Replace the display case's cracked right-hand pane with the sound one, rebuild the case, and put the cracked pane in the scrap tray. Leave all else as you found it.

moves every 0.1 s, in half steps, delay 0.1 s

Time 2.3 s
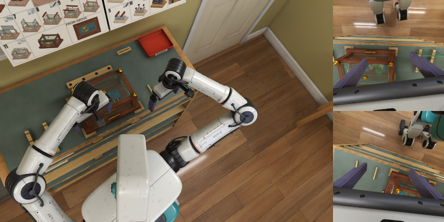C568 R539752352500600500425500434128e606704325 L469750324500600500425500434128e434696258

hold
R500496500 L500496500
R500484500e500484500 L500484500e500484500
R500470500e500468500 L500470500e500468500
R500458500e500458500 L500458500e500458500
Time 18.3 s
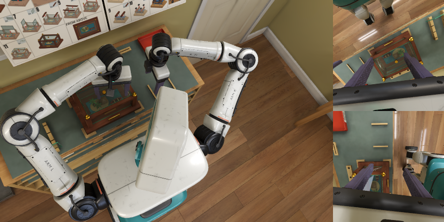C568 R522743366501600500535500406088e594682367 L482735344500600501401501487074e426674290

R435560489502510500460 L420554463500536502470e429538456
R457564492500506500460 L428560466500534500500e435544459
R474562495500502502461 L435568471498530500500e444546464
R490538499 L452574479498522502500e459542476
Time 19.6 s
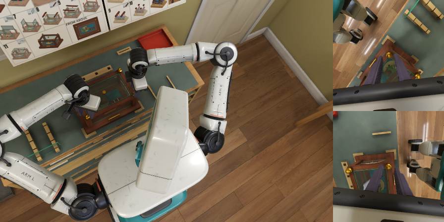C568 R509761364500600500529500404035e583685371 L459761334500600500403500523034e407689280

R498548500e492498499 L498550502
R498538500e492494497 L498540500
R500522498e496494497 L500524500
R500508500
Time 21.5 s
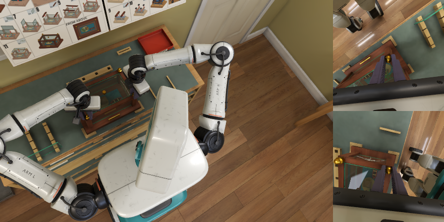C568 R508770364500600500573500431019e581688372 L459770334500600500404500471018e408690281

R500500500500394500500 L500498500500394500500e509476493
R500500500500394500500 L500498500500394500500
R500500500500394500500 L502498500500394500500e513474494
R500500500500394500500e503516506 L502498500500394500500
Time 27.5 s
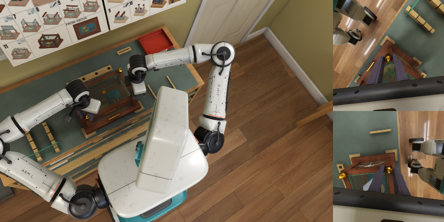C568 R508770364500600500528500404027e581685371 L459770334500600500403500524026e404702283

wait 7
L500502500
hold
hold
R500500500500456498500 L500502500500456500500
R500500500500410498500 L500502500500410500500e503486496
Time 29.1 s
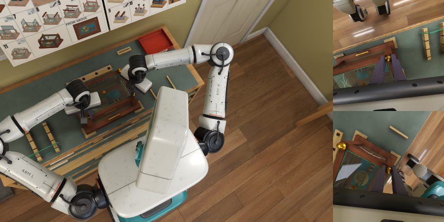C568 R508770364500600500590500456019e582690373 L459769334500600500417500444018e405698282

R500500500500394500500 L502502500500392500500
R500500500500394500500 L502502500500394500500e504482497
R500500500500394500500 L502502500500394500500
R500500500500394500500 L502502500500394500500
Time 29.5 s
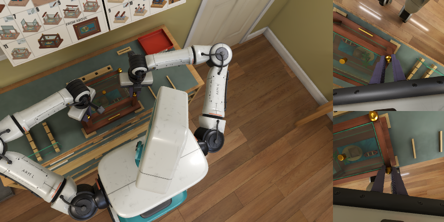C568 R508770364500600500597500525019e582694375 L459769334500600500473500404018e406695282

R500500500500394500500e499514504 L502502500500394500500e507480495
R500500500500394500500 L500502500502394500500
R500500500500392500500 L500502500502394500500
R500500500500392500500 L500502502500394500500e507478495
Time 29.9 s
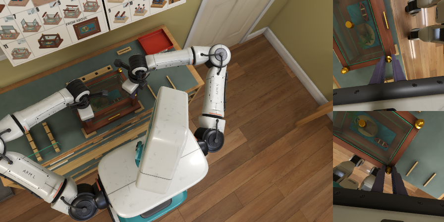C568 R508769364500600500541500591019e582699377 L459769334500600500559500419018e408690281

R500500500500394500500 L502502502500394500500
R500500502500394500500e499512504 L502502500500394500500
R500500502500394500500 L500502500502394500500
R500500502500394500500 L500502500500392500500e513474494
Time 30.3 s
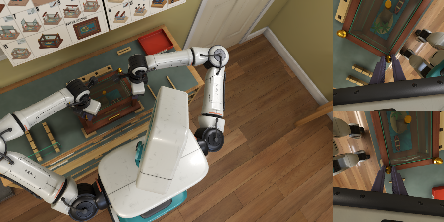C568 R508769364500600500462500592019e582702378 L459769334500600500599500487018e410685280

R500500500500394500500 L500502502500392500500
R500500500500394500500 L500502500500394500500
R500500500500394500500e500508502 L500502500500394500500
R500500502500394500500 L500502500500394500500e521470497
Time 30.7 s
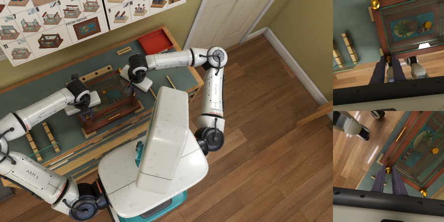C568 R508769364500600500407500537019e582705378 L459769334500600500578500562018e413680279

R500500502500392500500 L500502500500394500500
R500500500500392500500 L500502500500394500500
R500500500500394500500 L500502500500394500500
R500500500500402500510e500508502 L500502500500400500510e529468498
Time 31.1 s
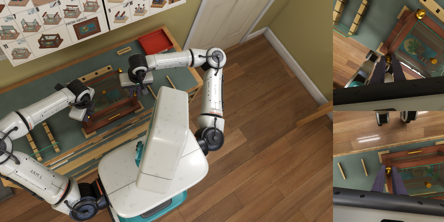C568 R508769364500600500405500467019e582707379 L459769334500600500519500598018e417675278

R500500500500438500508 L500502500500438500508
R500500500500478500500
L500502500500498500500
hold
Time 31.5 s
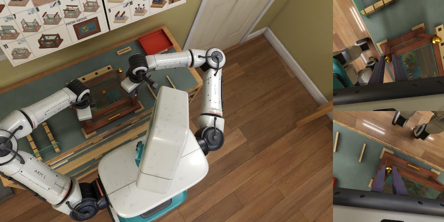C568 R508769364500600500431500428027e582709379 L459769334500600500472500596028e421670278

hold
R500500500500508500500 L500500500500508500500
R500500500500544500500 L500500500500544500500
R500500500500584500500 L500500500500584500500
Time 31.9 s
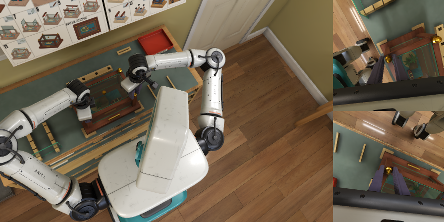C568 R508769364500600500426500433027e582708379 L459770334500600500478500598026e419672278

R500502500500604500500 L500500500500604500500
R500502500500606500500e503482496 L500500500500606500500
R500500500500606500500 L500500500500606500500
R500498500500606500500 L500500500500606500500
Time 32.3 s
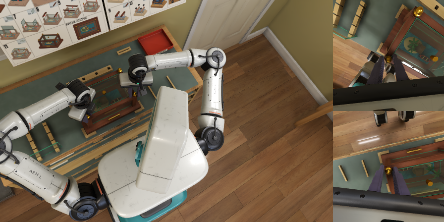C568 R508770364500600500400500492027e582706379 L459770334500600500543500590026e415677279

R500500500500606500500 L500500500500606500500e486524502
R500500500500606500500 L500500502500606500500
R500500500500606500500e501484496 L500500500500606500500
R498500500500606500500 L500500500500606500500
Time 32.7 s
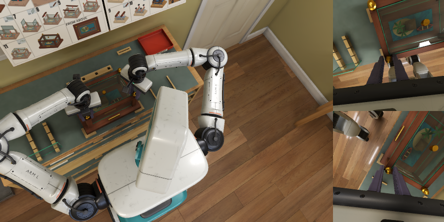C568 R508770364500600500425500566027e582704378 L459769334500600500595500531026e411683280

R500500500500608500500 L500500500500606498500e488522502
R500500500500608500500 L500500500500606500500
R500500500500606500500 L500500500500606500500
R500500500500606500500e501480494 L500502500500606500500e492522503
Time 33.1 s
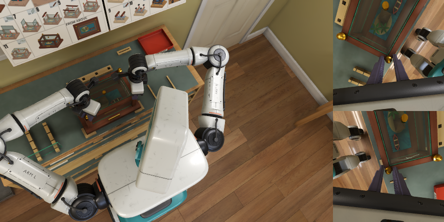C568 R508770364500600500507500600027e582700377 L459769334500600500583500445026e408689281

R500500500500606500500 L498502500500606500500
R500500500502606500500 L500500498500606500500
R500500500500606500500 L500500500500606500500e494516503
R500500500500606500500 L500500502500606500500
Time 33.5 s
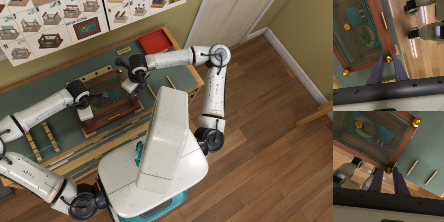C568 R508770364500600500577500564027e582696376 L459770334500600500518500402026e406694281

R500500500500606500500 L500500500500606500500
R500500500500606500500e499476490 L500500500500606500500e496516503
R500500500500606500500 L500500500500608500500
R500500500500606500500 L500500500500608500500
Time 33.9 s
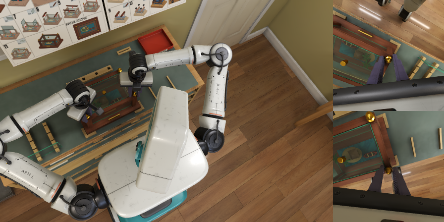C568 R508769364500600500599500489027e582691374 L459769334500600500442500419026e405697282

R500500500500606500500 L500500500500606500500e497514504
R500500500500606500500 L500500500500606502500
R500500498500606500500 L500500500500606502500
R500500498500600500500e494472487 L500502500500598500500
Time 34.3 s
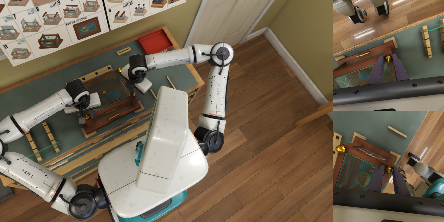C568 R508770364500600500561500421027e582687372 L459769334500600500401500486026e404701283

R500500500500562500500 L500500500500562500500
R500500500500522500500 L500500500500522500500
hold
R500500500500498500474 L500500500500500500474
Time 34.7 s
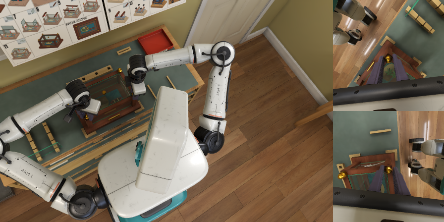C568 R508770364500600500527500404027e581684371 L459770334500600500403500524026e404702283

R500498500
hold
hold
R500500500
